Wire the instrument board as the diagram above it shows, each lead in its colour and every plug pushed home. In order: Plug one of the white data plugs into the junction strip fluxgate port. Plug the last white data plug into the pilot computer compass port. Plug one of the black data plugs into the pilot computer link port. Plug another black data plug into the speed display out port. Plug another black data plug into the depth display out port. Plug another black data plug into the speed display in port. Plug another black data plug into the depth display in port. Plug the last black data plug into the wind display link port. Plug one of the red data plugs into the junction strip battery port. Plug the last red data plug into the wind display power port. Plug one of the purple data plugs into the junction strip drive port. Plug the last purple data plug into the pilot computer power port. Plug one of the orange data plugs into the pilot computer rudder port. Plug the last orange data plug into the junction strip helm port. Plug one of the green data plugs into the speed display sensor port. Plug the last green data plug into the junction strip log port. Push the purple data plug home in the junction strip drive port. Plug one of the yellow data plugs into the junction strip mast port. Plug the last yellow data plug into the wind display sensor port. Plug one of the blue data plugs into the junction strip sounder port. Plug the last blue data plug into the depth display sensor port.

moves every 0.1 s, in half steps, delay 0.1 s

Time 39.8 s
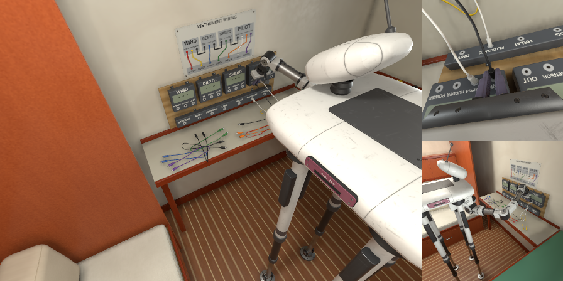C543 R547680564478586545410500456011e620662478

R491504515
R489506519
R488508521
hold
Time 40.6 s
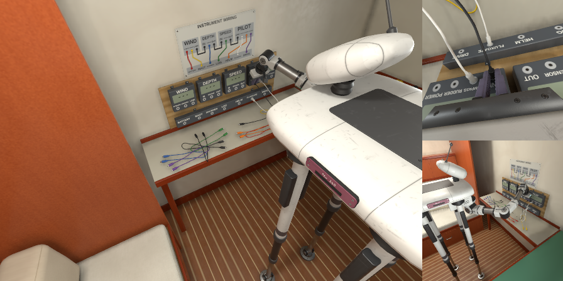C543 R546680566478587544410500457011e618661480

R499500502504500502513
hold
hold
hold
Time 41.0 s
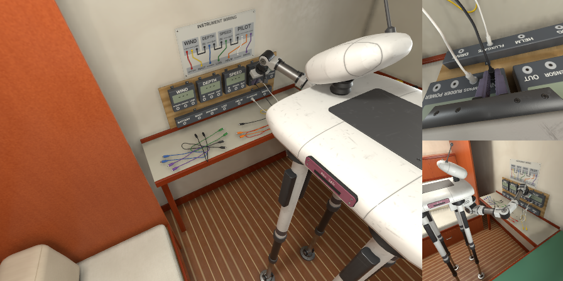C543 R546680566478586545410500457014e618661479

hold
hold
R502496496
R507482486500498500500
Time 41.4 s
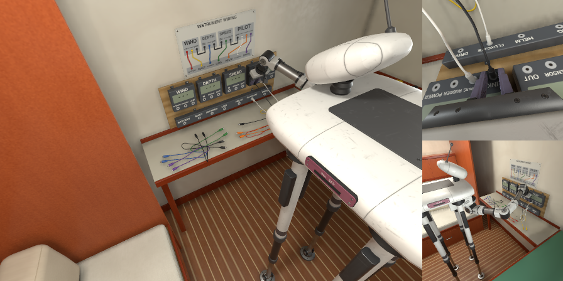C543 R546679566478586546410500456024e618661479

R513466468500494500500
R518470442500484500500
R525488419500472500500e558512461
R528506403500460500500e568526450
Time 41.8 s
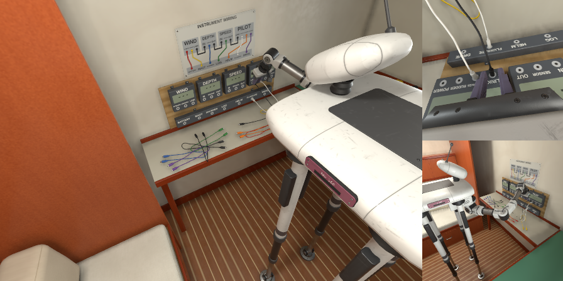C543 R549674559475586545412500452024e623661476

R528518394497454501500
R527526391497452501500
R523528394498450499500e553552443
R508540398500446500500e538554452
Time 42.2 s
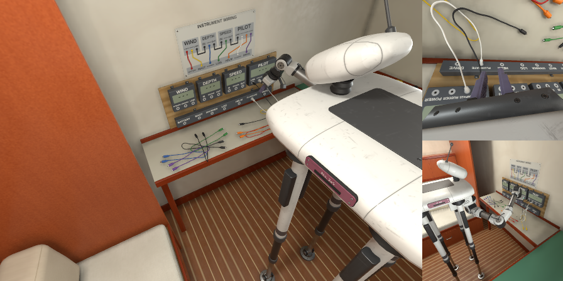C543 R555678535462586534434500424024e637669465

R489556406498442499500e520558467
R464574426497442501500e500562487
R447584444497444501500
R444584445498444499500
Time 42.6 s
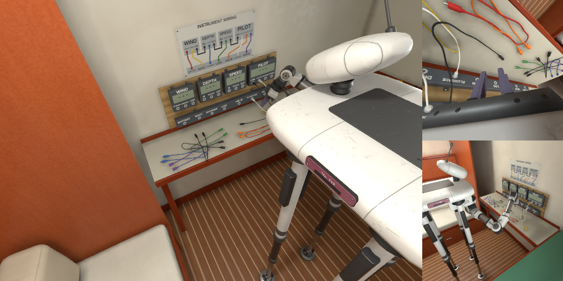C543 R551691518452586516470500405024e642681457

R448578445500446500500
R450564474500454500500
R447550515500464500500e457510540
R445536552498480499500
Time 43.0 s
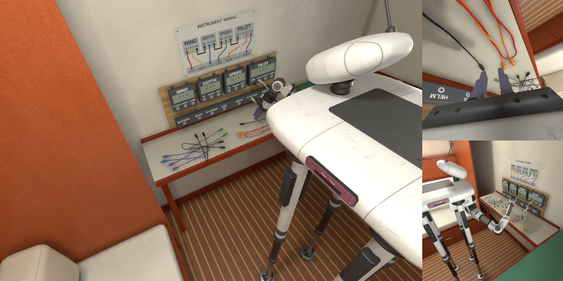C543 R540706511450586497506500400024e636692460

R449528567
R457532549501500498500
R467538522
R481526507
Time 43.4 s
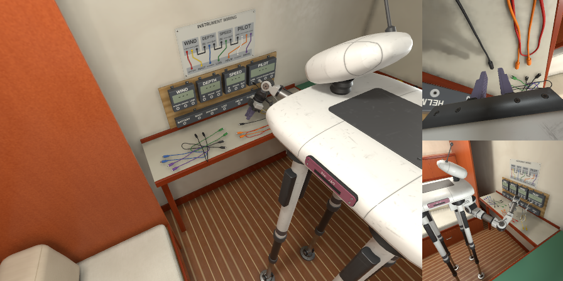C543 R530713521451587494512499401024e625692470

hold
hold
hold
R489514499
R478530501e492508503
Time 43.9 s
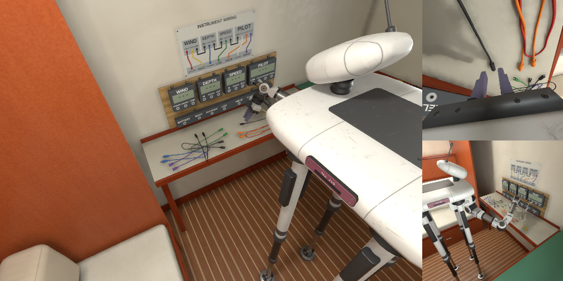C543 R528715522451587494511500401024e623693470

R474536499
R478530499500502500500
R483528499
R487522499
